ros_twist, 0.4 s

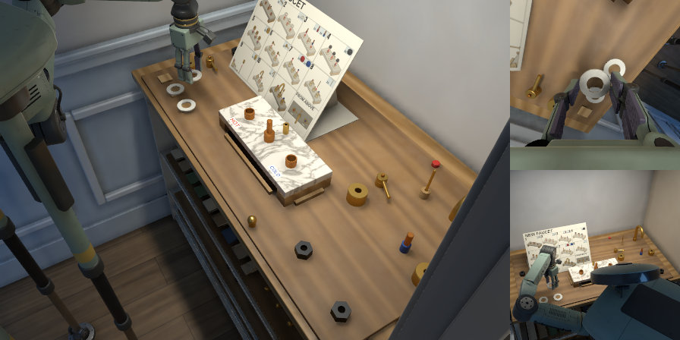R 653 -139 113, 0 1 -100, -99 12 0, 51. Base. Camera -246 -724 838, 62 27 -73, 40 -92 0

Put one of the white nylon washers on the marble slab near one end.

twist: {linear: {x: -0.075, y: -0.221, z: 0.031}, angular: {x: 0.00, y: 0.00, z: 0.00}}
gripper: {position: 0.048}
cmd_vel: {linear: {x: 0.000, y: 0.000}, angular: {z: 0.000}}
